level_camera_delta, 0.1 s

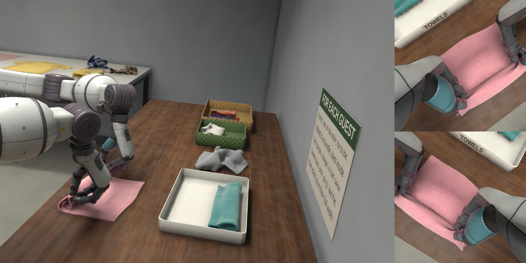R -295 560 955, -55 82 17, 83 56 -1, 0, tips 22 44 154, 30 64 155, 6 62 154. L -267 559 1132, -58 81 1, -78 -56 26, 0, tips 21 -44 155, 30 -62 155, 6 -61 153. Base. Camera 1402, 3 33 94, 100 -9 0

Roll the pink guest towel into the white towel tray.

R500501500500500500501t501517494i499488495m500497498 L501501500t501481494i499508497m500502499 B500500500
